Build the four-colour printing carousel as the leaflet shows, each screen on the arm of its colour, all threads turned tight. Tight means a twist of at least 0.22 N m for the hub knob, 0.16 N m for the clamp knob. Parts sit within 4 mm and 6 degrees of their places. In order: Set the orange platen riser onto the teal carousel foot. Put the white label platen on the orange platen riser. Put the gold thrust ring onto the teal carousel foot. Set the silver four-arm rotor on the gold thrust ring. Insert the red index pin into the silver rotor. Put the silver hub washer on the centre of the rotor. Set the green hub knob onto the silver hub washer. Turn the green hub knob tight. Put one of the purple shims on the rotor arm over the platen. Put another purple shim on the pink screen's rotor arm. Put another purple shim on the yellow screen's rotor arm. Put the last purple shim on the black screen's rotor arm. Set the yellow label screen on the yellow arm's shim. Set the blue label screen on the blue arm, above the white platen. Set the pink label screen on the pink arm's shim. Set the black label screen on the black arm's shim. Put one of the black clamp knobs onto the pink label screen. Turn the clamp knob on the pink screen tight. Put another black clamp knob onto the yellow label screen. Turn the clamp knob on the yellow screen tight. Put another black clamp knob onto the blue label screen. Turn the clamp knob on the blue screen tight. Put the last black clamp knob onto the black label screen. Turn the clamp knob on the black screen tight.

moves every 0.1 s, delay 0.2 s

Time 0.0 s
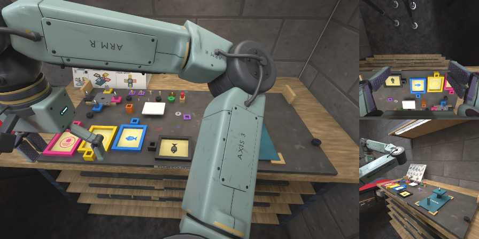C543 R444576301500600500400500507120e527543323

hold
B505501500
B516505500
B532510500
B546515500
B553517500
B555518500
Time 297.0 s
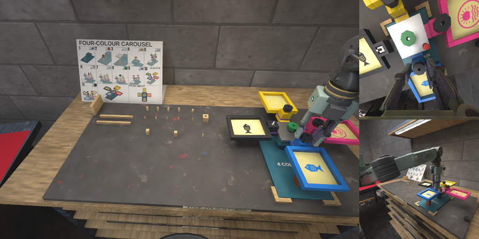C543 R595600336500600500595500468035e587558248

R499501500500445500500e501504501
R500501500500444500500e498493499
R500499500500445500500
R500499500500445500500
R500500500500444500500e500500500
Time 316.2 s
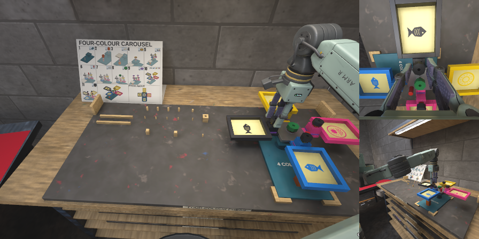C543 R579599354500600500500500600035e585558266

R500500500500440500500
R500500500500444500465
R500500500500463500500
R499500500500488500500
R499499500500519500500
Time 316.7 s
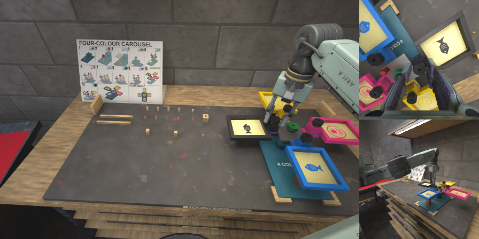C543 R579599354500600500414500551035e585559267

R500500500500544500500
R500500500500556500500
R500499500500560500500
R500499500500560500500
R500499500500559500500
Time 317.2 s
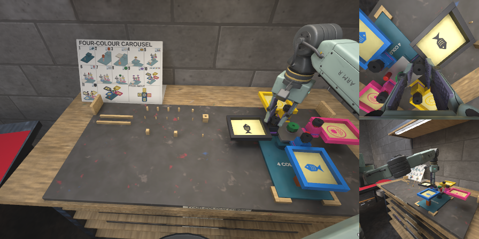C543 R578600354500600500438500578027e585557266

R499499500500559500500
R500499499500560500500e495484497
R500499499500560500500
R500499499500559500500e497492499
R499500500499559500500e499498501
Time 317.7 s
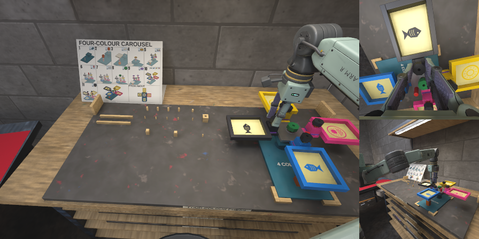C543 R578600354500600500537500593027e583551265

R499499500500559500500
R500499500500560500500e500500501
R500499500500560500500e500502501
R500499501500559500500e499499502
R500499500500560500500e501502501
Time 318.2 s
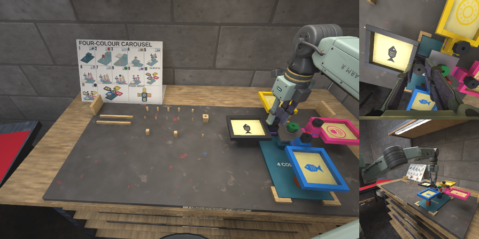C543 R578600354500600500599500514027e582548264

R500499500500559500500
R500499500500559500500e500499501
R500499500499560500500e499499501
R500499500500559500500
R500500499500559499500e500500500
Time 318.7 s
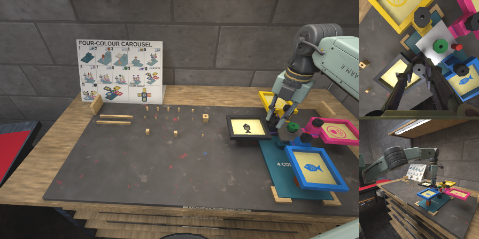C543 R578600354500600500562500421027e582548264

R500499499500560499500e501501500
R500499500499559500500e499498501
R500499500500559500500e500501501
R500499500500559500500
R500499500500556500500
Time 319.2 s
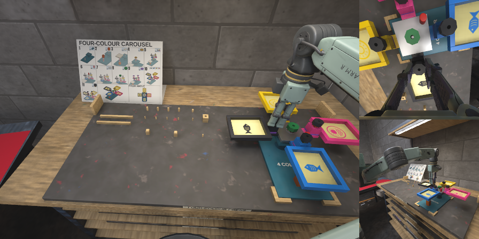C543 R578600354500600500463500407027e582548265

R500499500500536500500
hold
hold
hold
hold
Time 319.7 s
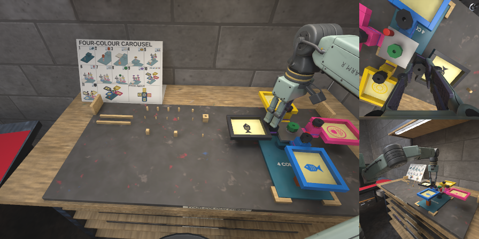C543 R578599354500600500410500456027e581545264

hold
hold
R500498500
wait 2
R500498500500499499510
R500499500500494499508
R500499500500476499500
R500501500500457500500
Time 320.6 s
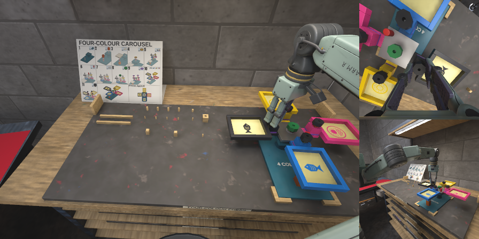C543 R578599354499600500410499456029e581545264

R499501500500446500500
R500501499500445500500e506516502
R500500499500445500500
R500500500500446500500
R500500500500446500500
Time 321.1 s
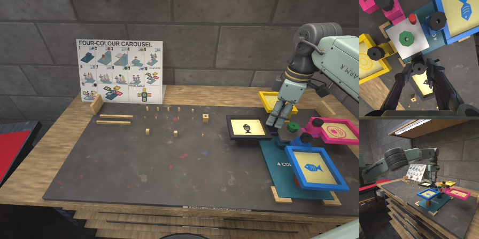C543 R578599354500600500461500408035e583550265

R500500500500445500500
R500500500500444500500
R500500501500445500500
R500500500500445500500
R500500500500445500500e500499499
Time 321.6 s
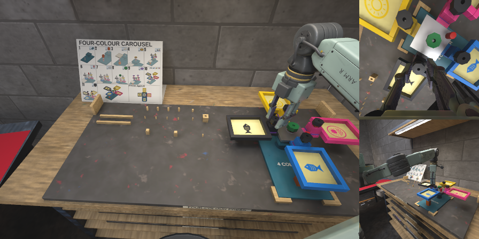C543 R578599354500600500554500416035e584556266

R499500500500445500500
R500500500500445500500
R500500500500445500500e501504501
R500500500500445500500e499495498
R500500500500446500500
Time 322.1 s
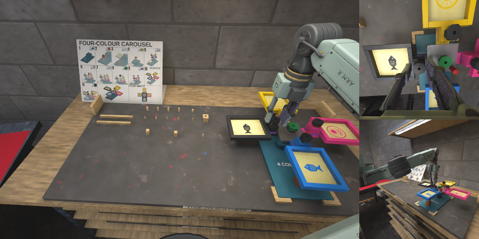C543 R578599354500600500600500497035e585558267

R500500500500445500500
R500500500500444500500e501504500
R500500500500446500500e498492499
R500500500500445500500
R500500500500445500500
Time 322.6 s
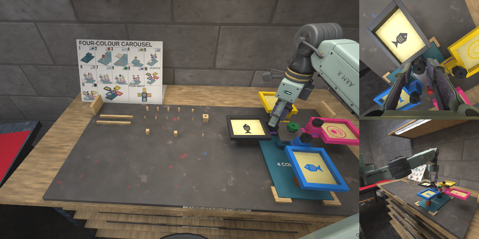C543 R578599354500600500558500581035e585559267

R500500500500444500500e500501500
R500500500500444500500e499495499
R500500500500446500500
R500500500500446500500
R500501500500445500500
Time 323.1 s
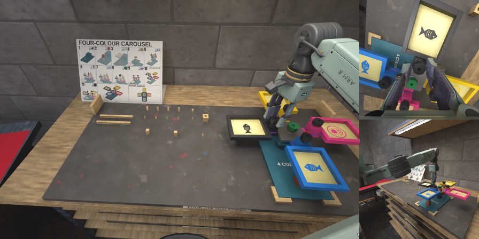C543 R578599354500600500465500594035e585557266

R500500500500448500465
R500500500500465500500
R500501500500488500500
R500501500500519500500
R500501500500544500500
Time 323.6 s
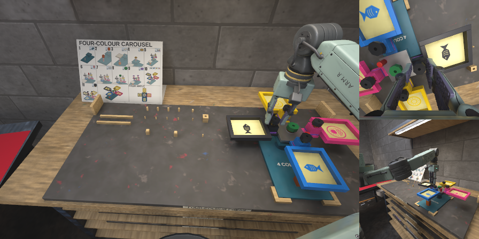C543 R578599354500600500406500534031e585561267

R500501500500557500500
R500501500500559500500
R500500500500560500500
R500500500500559500500
R500500500500559500500e496485498
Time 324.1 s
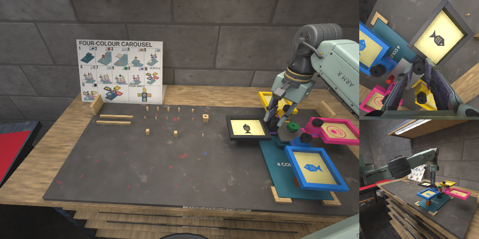C543 R578599354500600500449500586027e585558266

R500500500500559500500
R500500500500559500500
R500500500500560500500
R500500499499560500500
R500500499500560500500e497493500
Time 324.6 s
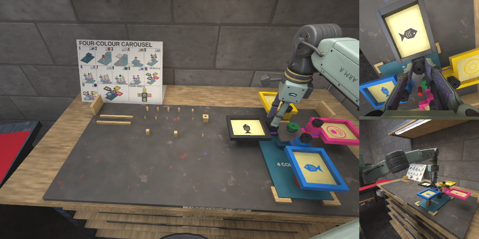C543 R578600355500600500548499588027e583552265

R500500500500559500500e499499500
R500500500500559500500
R500500500500559500500e500500501
R500500500500559500500e501502500
R500500500500559500500
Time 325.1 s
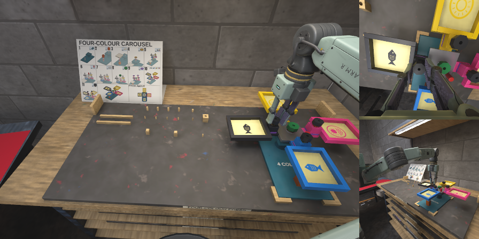C543 R578599354500600500600500501027e581548265

R500500500500560500500e500501501
R500500500500559500500
R500500500500560500500e501502500
R500500500500559500500e501501500
R500500500500559500500e501502500
